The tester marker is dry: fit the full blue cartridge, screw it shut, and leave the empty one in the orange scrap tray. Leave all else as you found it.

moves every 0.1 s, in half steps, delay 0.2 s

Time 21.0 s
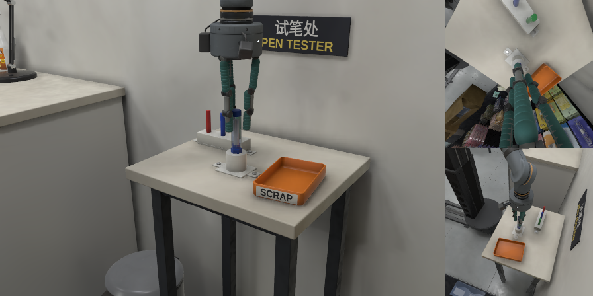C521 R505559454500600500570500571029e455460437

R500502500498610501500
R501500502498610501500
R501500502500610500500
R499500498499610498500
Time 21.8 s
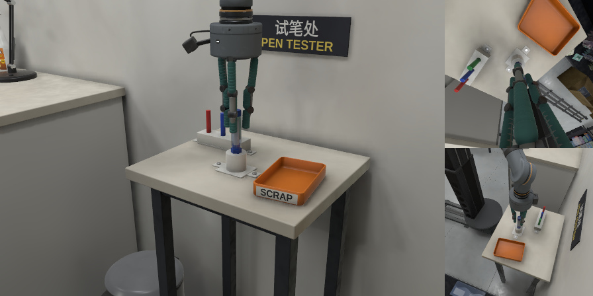C521 R505559454500600500564500423029e455459439

R500500500498610501500
R500500500499610498500
R500500500499610498500
R500500500499610498500
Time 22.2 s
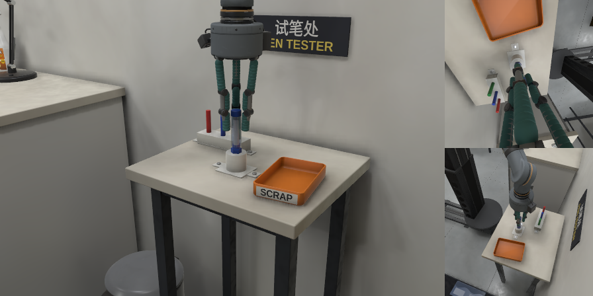C521 R505559454500600500476500403029e455458441

R500500500498610501500
R500500500498610501500
R500500500500610500500e502500499
R500500500499610498500
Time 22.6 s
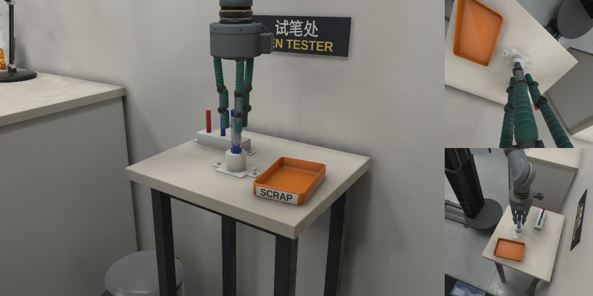C521 R505559454500600500418500443029e454458442

R502498499497610499500
R499500503498610501500
R499500503500610500500
R500500500500610500500
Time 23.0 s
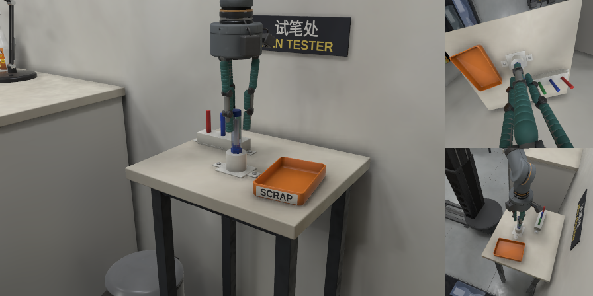C521 R505559454500600500405500533029e454459443

R501500497498610501500
R500500500498604501483
R498500501497564499500
R498500501499524498500
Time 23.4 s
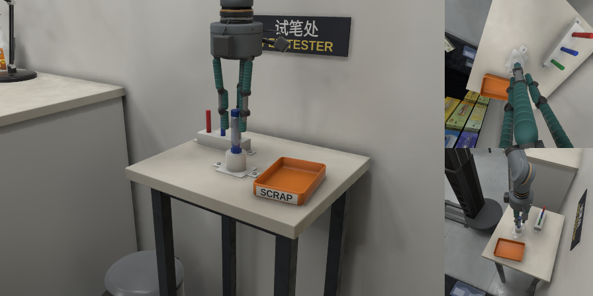C521 R505559454500600501451499587029e453460444

R500500500500504500500
hold
hold
hold
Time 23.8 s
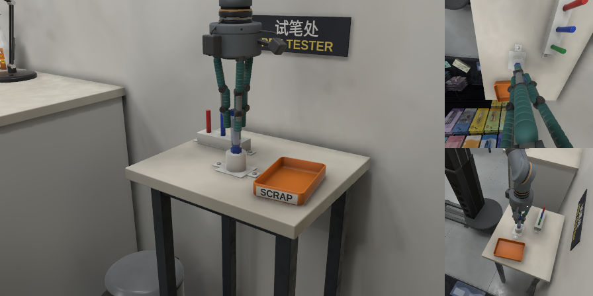C521 R505559454500600500479500598020e453460445

R500500500500454500500
R500498500500408500500
R500496500500392500500
R500496500502392499500
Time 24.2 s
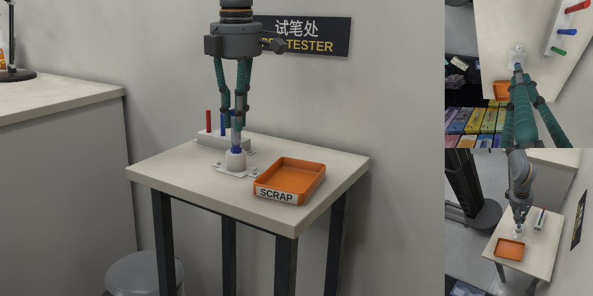C521 R505559454500600500457500590020e453459445

R500496500503392501500
R500498500503392501500
R501500502502390499500
R501500502502390499500
